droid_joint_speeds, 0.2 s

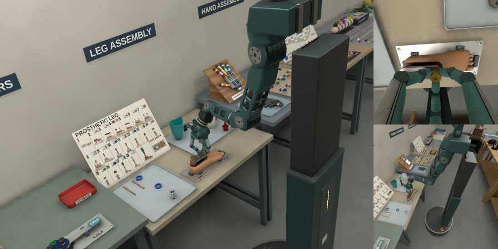R joints 12 15 72 38 -74 106, 495 -24 101, 0 0 -100, -57 -82 0, 22, tips 0 -19 151, 16 9 153, -17 10 152. Torso joints 804. Base. Camera -581 993 1119, 65 -57 -50, -71 -69 -14

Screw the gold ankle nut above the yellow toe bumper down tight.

[0.00, 0.00, 0.00, 0.00, 0.00, 0.00, 0.83, 0.000, -0.018, -0.002, 0.010, 0.011, -0.001, -0.012, 0.012, -0.001, 0.000, 0.000, 0.000, 0.00]
